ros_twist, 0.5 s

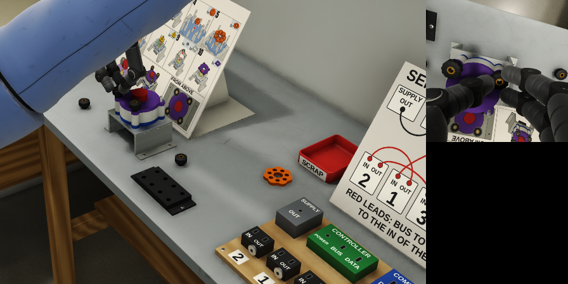R 591 8 132, 1 1 -100, -8 100 0, 7, tips 0 -15 176, 15 14 177, -15 15 177. Camera -159 -977 832, 60 57 -56, 71 -70 5

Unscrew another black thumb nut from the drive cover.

twist: {linear: {x: 0.005, y: 0.004, z: 0.001}, angular: {x: -0.01, y: -0.01, z: 1.83}}
gripper: {position: 0.000}
thumb: {thumb_x: 0.000, thumb_y: 0.000, thumb_z: 0.000}
index: {index_x: 0.000, index_y: 0.000, index_z: 0.000}
middle: {middle_x: 0.000, middle_y: 0.000, middle_z: 0.000}
